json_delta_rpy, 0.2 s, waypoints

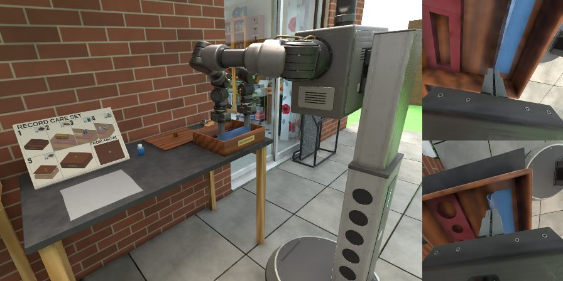R 549 -79 94, -1 0 -100, -100 4 1, 2. L 558 119 93, 0 0 -100, -100 4 0, 2. Base. Camera -289 925 491, 71 -61 -35, -67 -74 -7

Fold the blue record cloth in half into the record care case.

{"right": {"position": {"x": 25.5, "y": -2.1, "z": -26.2}, "rotation": {"roll": 0.0, "pitch": -0.3, "yaw": 0.0}, "grip": 0.04}, "left": {"position": {"x": 26.2, "y": -1.5, "z": -25.2}, "rotation": {"roll": 0.0, "pitch": -0.4, "yaw": 0.1}, "grip": 0.00}}
